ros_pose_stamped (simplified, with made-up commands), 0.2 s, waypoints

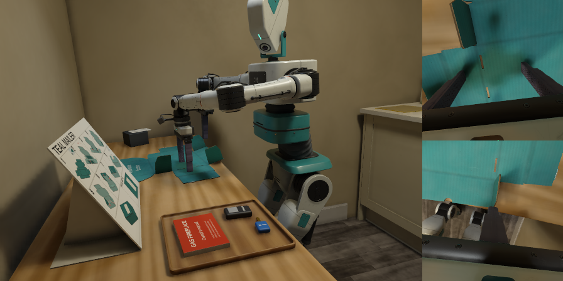R 356 -179 71, 4 0 -100, 13 -99 0, 0. L 486 51 15, 0 0 -100, 13 -99 0, 128. Base. Camera 591 1209 393, -18 -95 -24, -98 20 -6
right_pose: {position: {x: 0.3556, y: -0.1788, z: 0.0708}, orientation: {x: -0.998, y: -0.064, z: -0.021, w: 0.000}}
right_gripper: {position: 0.0000}
left_pose: {position: {x: 0.4858, y: 0.0507, z: 0.0149}, orientation: {x: 0.998, y: 0.067, z: 0.002, w: 0.001}}
left_gripper: {position: 0.1277}
base: {forward: 0.0000, left: 0.0000, turn_left: 0.000}

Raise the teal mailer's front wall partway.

right_pose: {position: {x: 0.3858, y: -0.1759, z: 0.0828}, orientation: {x: -0.998, y: -0.063, z: -0.025, w: 0.002}}
left_pose: {position: {x: 0.4849, y: 0.0510, z: -0.0029}, orientation: {x: 0.998, y: 0.063, z: -0.002, w: 0.001}}
left_gripper: {position: 0.1280}
base: {forward: 0.0001, left: 0.0001, turn_left: 0.000}
